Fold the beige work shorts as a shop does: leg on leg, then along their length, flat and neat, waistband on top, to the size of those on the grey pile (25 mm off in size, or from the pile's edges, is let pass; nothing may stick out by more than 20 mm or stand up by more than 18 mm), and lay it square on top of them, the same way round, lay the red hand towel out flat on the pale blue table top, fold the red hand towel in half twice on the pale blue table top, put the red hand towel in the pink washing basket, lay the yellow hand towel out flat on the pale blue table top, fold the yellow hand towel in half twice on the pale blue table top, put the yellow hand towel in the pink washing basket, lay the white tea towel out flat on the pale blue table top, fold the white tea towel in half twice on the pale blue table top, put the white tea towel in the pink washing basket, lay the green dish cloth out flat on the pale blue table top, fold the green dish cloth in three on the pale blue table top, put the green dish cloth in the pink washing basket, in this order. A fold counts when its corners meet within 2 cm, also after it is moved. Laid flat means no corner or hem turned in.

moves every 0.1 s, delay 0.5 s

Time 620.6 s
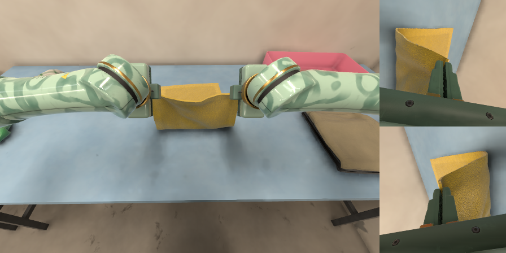C550 R533575340499565576500576435002e605541290 L472574338500565576499424565002e400548294 E500550

R500526477494500500500 L500527477494500500500
R500526478494500500500 L500526477494500500500
R500526478494500500500 L501526477494500500500
R500525477494500500500 L500527477494500500500
R499524477494499500500 L500526477495500500500
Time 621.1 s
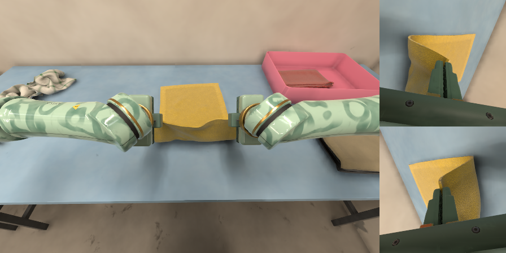C550 R533590327499574568500568426002e605548289 L472590325500574568500432574002e400555293 E500550

R499523476495500500500 L500526476495500500500
R500522476495500500500 L500525476495500500500
R500521476496500500500 L500524476496500500500
R500520477496500500500 L500523476496500500500
R500516481496500500500 L500519479496500500500
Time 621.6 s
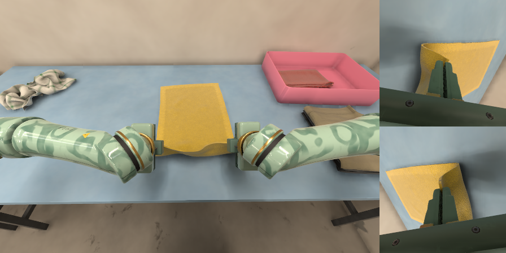C550 R533604316499580560500560420002e605555288 L472604313500580560499440580002e400562291 E500550

R500511486 L500514485497500500500
R500505492 L501507492
Re499498502
hold
hold
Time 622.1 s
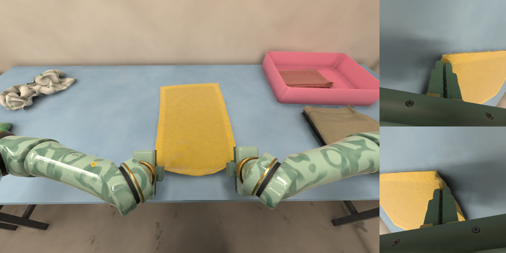C550 R533615304499584553500553416002e604563286 L472616300500584554499446584002e401570288 E500550

hold
hold
R500500500
R500500501
hold
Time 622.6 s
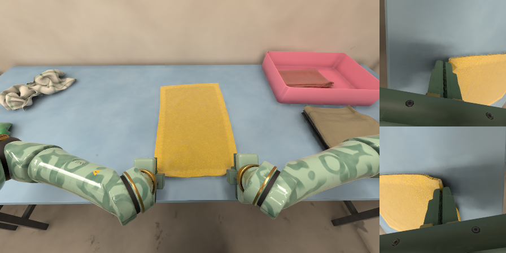C550 R533616302500585553500553415002e604563287 L472618298500585553499447585002e402572288 E500550

R500500500
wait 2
R500500498495500500510 L499500498495500500510
R500500496490500499523 L498500497490500500523
R501499496488500499500 L498499496488500500500
R501499495488500500513 L498499495488500500513
R501499494487500500500 L500498495488500500500
R501500493486500500512 L500498494487500499513
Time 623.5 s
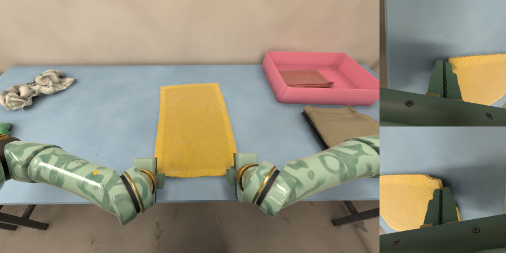C550 R533617302499585552500552415004e604562287 L472618298500585552499448585005e402571288 E500550

R500499493486500499500 L500498493486500499500
R500497493486500500504 L500497493486500500504
R500494496488500500500 L500494496488500500500
R500489501490500500500 L501489500490500500500
R500479507493500500500 L500479507493500500500
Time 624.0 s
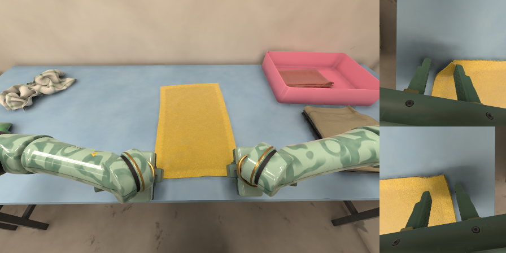C550 R533616300500595532500532405050e605558288 L472618296500595533500467595050e399567289 E500550

R500473511494500500500 L500473510494500499500
R500481507 L500481507
L500493502
R500499500 L500499500
hold
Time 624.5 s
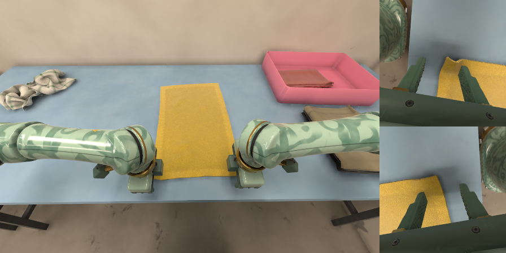C550 R533613298500599511500511401054e605551289 L471614295500599511500489599055e399560291 E500550

R500499501 L500499501
R500496508 L500495508
R500492516499499500500 L500491517499499500497
R500487526 L501487527
R500484534499499500497 L501484535499499500500
R500484538499499500500 L501483539499499500500
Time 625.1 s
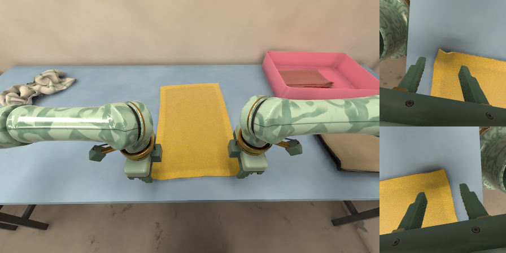C550 R533606301500600507500507400054e605548290 L471608297500600507500493600055e399557292 E500550

R499486539499499499500 L501485539499499500500e511494507
R500489539499499499500 L501489539499499500500e512498507
R500493539499499500500 L501492539499499500497e514499507
R500497539499499500500 L501496539499498500500
R500499539499498500500 L501499538499498500500
